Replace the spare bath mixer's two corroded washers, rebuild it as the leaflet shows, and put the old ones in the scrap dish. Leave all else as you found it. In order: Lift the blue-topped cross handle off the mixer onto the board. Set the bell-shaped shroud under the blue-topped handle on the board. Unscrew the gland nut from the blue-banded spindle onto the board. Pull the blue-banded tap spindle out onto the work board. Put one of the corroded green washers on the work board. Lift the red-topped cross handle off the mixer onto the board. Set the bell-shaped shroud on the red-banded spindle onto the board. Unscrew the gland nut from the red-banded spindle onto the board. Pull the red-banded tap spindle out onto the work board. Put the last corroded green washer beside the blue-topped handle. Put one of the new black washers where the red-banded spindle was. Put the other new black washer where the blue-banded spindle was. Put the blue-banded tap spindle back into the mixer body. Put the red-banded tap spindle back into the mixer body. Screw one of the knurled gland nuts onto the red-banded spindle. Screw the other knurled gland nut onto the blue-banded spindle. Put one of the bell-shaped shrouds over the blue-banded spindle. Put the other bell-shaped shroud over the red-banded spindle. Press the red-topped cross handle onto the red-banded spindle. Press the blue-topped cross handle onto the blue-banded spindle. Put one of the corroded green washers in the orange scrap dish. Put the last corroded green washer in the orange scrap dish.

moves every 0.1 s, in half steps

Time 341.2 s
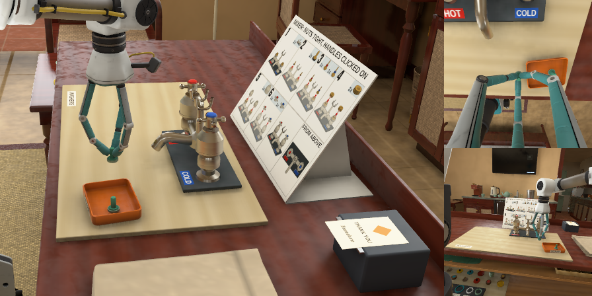C527 R453633507500600500474500403006t500493700i509505699m491505700e401539437

R503502407
R501512436
R500516461
R498514484
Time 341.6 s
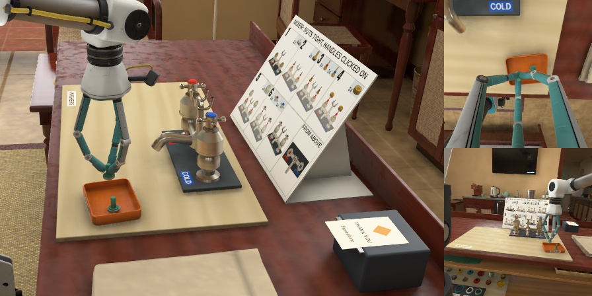C527 R454634493500600500474500403006t500493700i509505699m491505700e395535431

hold
R497502500
hold
hold
R500516503m509497496
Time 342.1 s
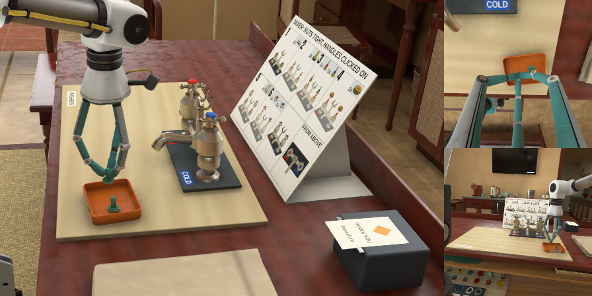C527 R454635492500600500474500403006t500493700i509505699m491505700e395535431

R501532504
R501544504
R501544502
R498536501
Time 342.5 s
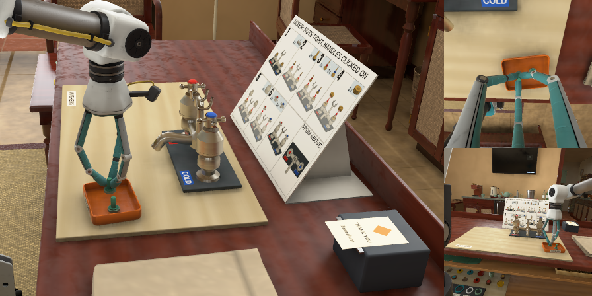C527 R454642493500600500474500403006t500493699i509505699m492506699e396538433

R498526501t500503499i494497498m506497498
Rt500501499i498499499m502499499
Rt500499500i501500500m499500500
Rt500499500i501501500m499501500
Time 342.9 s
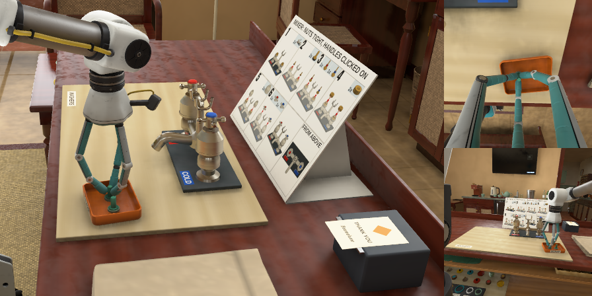C527 R454645493500600500474500403007t500492699i510505699m491506699e396539434

Rt500498500i502501500m499501500
Rt500497500i502501500m498501500
Rt500493500i505503500m495503500
Rt500493500i503502500m495502500
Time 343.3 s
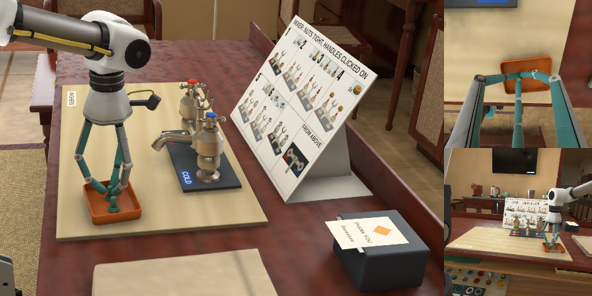C527 R454645493500600500474500403014t500488699i513507700m488508700e396539434

Rm497501500
hold
Rm500499500
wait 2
R498488501
R498474501
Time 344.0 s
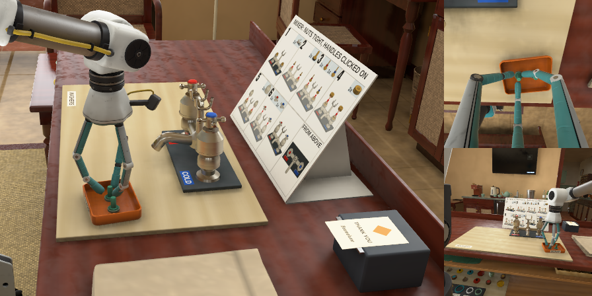C527 R454645493500600500474500403021t500483699i515508700m485508700e396539433

R498452501
R494434502t500497500i502502500m498501500
R489412505t500491500i507504500m493504500
R480396507t500486500i512507500m488507500
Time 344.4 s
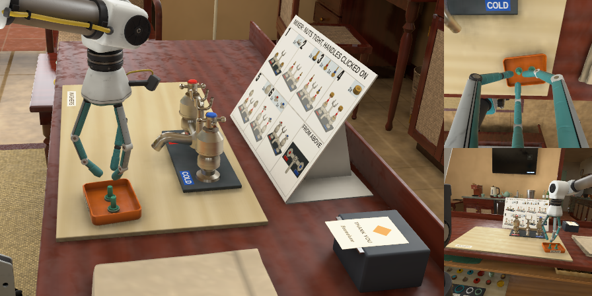C527 R454634493500600500474500403027t500480699i517510700m483510700e395535431

R470386509t500484500i515508500m485509500
R459384512
R450386516
R447390518
